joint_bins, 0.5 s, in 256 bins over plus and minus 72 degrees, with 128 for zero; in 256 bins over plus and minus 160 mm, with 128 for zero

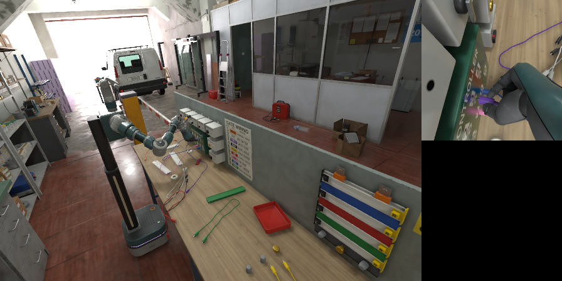R joints 47 46 -48 108 33 -104 154, 584 -238 1033, 58 24 -78, -14 -91 -39, 2, tips 15 36 124, 15 60 126, 7 45 63, -10 43 56, -22 42 51. Torso joints 799. Base. Camera 2 -1700 1763, 40 81 -44, 86 -49 -11

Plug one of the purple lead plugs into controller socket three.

122 131 134 130 130 138 133 0 128 128 128 128 128 128 128 128 128 128 128 128 128 128 128 128 128 128 128
